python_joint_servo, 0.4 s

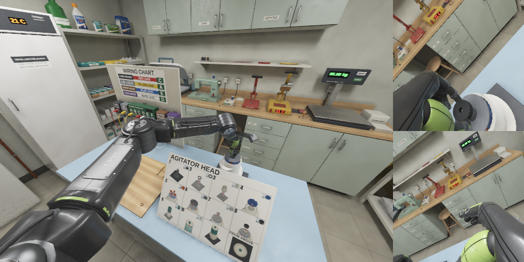R joints 65 104 -46 113 -57 37 -121, 442 -366 470, 40 83 -38, 90 -44 -4, 96, tips 15 -12 123, 21 106 124, 4 106 125, -13 107 122, -28 104 102. L joints 91 24 -92 77 66 -60 42, 632 71 219, 1 2 -100, -96 28 0, 18, tips 15 -23 124, 15 -69 125, 6 -43 74, -10 -40 66, -21 -39 59. Torso joints 455. Base. Camera 105 34 646, 77 35 -53, 41 -91 0
right.servo_j([1.133, 1.820, -0.798, 1.976, -1.001, 0.641, -2.120])
right.gripper.move(0.096)
right.move_thumb(0.015, -0.012, 0.123)
right.move_index(0.021, 0.106, 0.124)
right.move_middle(0.004, 0.106, 0.125)
right.move_ring(-0.013, 0.107, 0.122)
right.move_little(-0.028, 0.104, 0.102)
left.servo_j([1.596, 0.427, -1.607, 1.340, 1.160, -1.051, 0.741])
left.gripper.move(0.018)
left.move_thumb(0.015, -0.023, 0.124)
left.move_index(0.015, -0.069, 0.125)
left.move_middle(0.006, -0.043, 0.074)
left.move_ring(-0.010, -0.040, 0.066)
left.move_little(-0.021, -0.039, 0.059)
torso.move(0.455)
base.move(0.000, 0.000, 0.000)

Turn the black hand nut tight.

right.servo_j([1.133, 1.821, -0.799, 1.976, -1.000, 0.641, -2.121])
left.servo_j([1.559, 0.454, -1.541, 1.276, 1.355, -0.969, 0.290])
left.gripper.move(0.001)
left.move_thumb(0.020, -0.062, 0.109)
left.move_index(0.021, -0.032, 0.108)
left.move_middle(0.006, -0.043, 0.069)
left.move_ring(-0.010, -0.040, 0.060)
left.move_little(-0.020, -0.040, 0.055)
